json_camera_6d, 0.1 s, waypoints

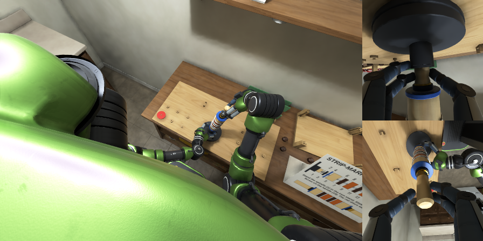R 220 -53 639, -31 22 92, -49 79 -36, 26, tips 0 -22 146, 12 22 147, -12 21 147. L 211 55 903, 72 -28 63, -49 -85 19, 24, tips 0 19 144, 12 -28 146, -12 -17 145. Base. Camera 931, 0 -40 -91
{"right": {"position": [0.220, -0.053, 0.639], "rotation": [0.813, 0.565, 0.140, -0.490, 0.795, -0.357], "gripper": 0.026, "thumb": [0.000, -0.022, 0.146], "index": [0.012, 0.022, 0.147], "middle": [-0.012, 0.021, 0.147]}, "left": {"position": [0.211, 0.055, 0.903], "rotation": [-0.483, 0.449, 0.752, -0.494, -0.849, 0.189], "gripper": 0.024, "thumb": [0.000, 0.019, 0.144], "index": [0.012, -0.028, 0.146], "middle": [-0.012, -0.017, 0.145]}, "base": [0.000, 0.000, 0.000]}

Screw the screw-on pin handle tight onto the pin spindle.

{"right": {"position": [0.219, -0.054, 0.638], "rotation": [0.941, 0.256, 0.221, -0.150, 0.902, -0.406], "gripper": 0.023, "thumb": [0.000, -0.017, 0.143], "index": [0.012, 0.019, 0.146], "middle": [-0.012, 0.018, 0.146]}, "left": {"position": [0.210, 0.055, 0.903], "rotation": [-0.485, 0.448, 0.751, -0.494, -0.849, 0.187], "gripper": 0.010, "thumb": [0.000, -0.005, 0.133], "index": [0.012, -0.006, 0.139], "middle": [-0.012, 0.007, 0.134]}, "base": [0.000, 0.000, 0.000]}
